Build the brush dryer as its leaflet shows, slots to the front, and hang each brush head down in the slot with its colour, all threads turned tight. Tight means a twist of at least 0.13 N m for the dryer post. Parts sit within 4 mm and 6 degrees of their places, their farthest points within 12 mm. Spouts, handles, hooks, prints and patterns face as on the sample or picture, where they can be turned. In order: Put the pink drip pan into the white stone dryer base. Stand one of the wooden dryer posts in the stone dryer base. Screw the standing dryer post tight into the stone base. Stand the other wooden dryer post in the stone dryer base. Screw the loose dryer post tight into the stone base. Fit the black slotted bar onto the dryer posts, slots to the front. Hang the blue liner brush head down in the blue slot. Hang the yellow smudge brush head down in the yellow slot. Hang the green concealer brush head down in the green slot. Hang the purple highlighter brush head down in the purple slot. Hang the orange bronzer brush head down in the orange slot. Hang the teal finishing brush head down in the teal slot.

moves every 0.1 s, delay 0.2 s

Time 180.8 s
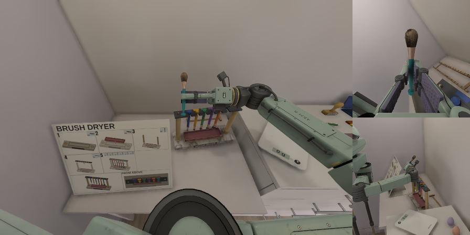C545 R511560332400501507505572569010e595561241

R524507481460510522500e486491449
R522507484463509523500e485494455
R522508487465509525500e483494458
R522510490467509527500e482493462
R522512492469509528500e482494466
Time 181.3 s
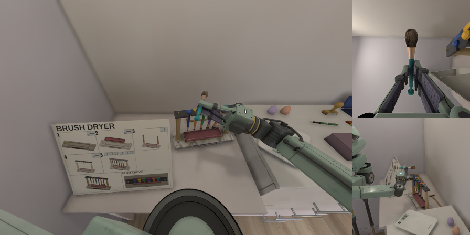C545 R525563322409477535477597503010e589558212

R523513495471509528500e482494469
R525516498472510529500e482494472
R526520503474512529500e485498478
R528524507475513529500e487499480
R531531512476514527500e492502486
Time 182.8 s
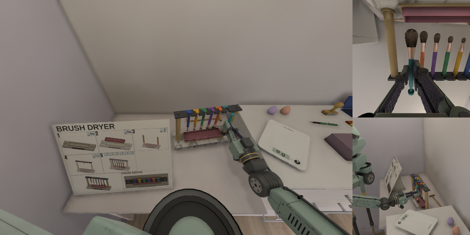C545 R562602336483498598402499483010e582563195

hold
R500500501
R499499504
R498499508
R498500512
R498500514
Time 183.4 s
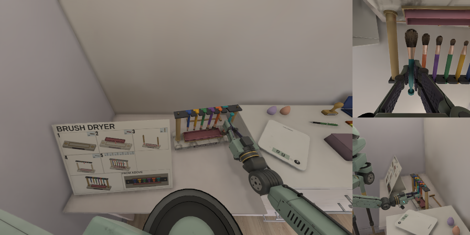C545 R562603338483500599401500483010e582564196

R498500515
R498500514
R498500511
R498500508
R499501504
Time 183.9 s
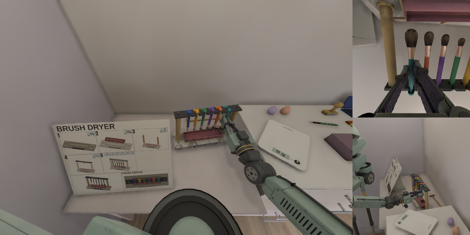C545 R561603345483499598402500483010e586569202

R500502501
R500502500
R500501500500500500512
hold
hold
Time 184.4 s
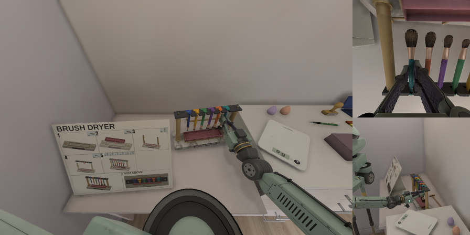C545 R560603347483499599401501483010e587570204

hold
hold
hold
hold
R501500495
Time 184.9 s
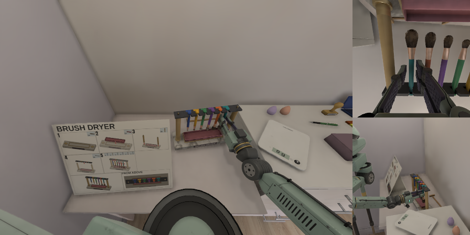C545 R560603347483499599401501483022e587570204

R502500489e494497490
R503500481e490491482
R503499474e485487478
R503497469e482477476
R500493468500500500540
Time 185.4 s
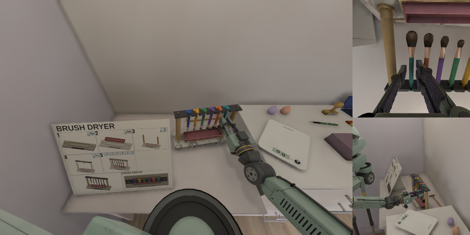C545 R561603342483500599401500483022e585568200

R493487474500500500540
R486484481500500500540
R487485488501499500540
R492489493501499500537
R496494497
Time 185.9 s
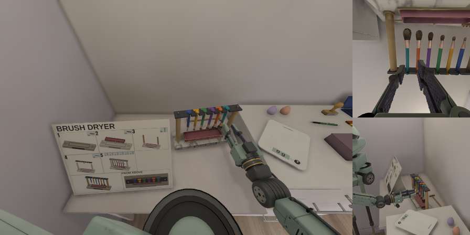C545 R559598328483500599401500483033e575557187

hold
hold
hold
hold
hold
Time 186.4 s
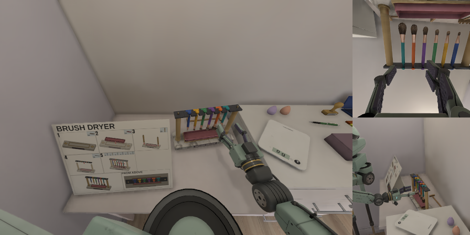C545 R557595326483499598402501483070e572555185

hold
hold
hold
hold
hold
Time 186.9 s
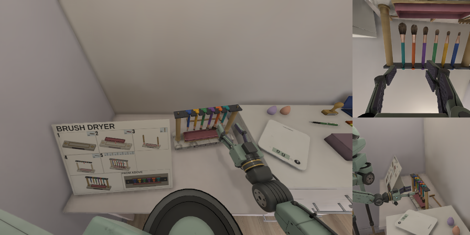C545 R557595326483499598402501483070e572555186

hold
hold
hold
hold
hold
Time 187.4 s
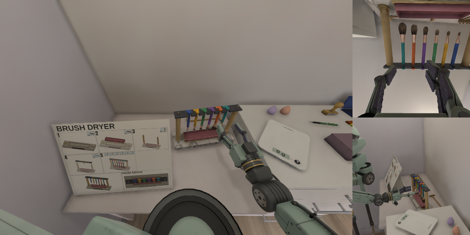C545 R557595326483499598402501483070e572555186

done
